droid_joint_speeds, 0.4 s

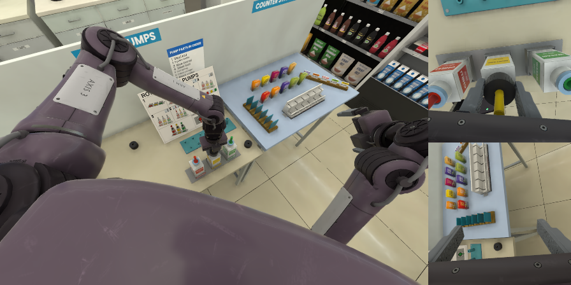R joints 6 -2 9 135 17 -102 24, 494 -290 1192, 64 0 -77, -58 -65 -49, 110. L joints 92 24 -130 97 -51 -2 -162, 435 127 918, -1 0 -100, 61 -79 0, 43. Torso joints 885. Base. Camera 119 21 1579, 47 16 -87, 31 -95 0

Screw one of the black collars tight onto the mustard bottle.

[0.00, 0.00, 0.00, 0.00, 0.00, 0.00, 0.00, 0.00, 0.01, 0.01, 0.00, 0.01, 0.00, 0.00, 0.00, 0.51, 0.000, 0.000, 0.000, 0.000]
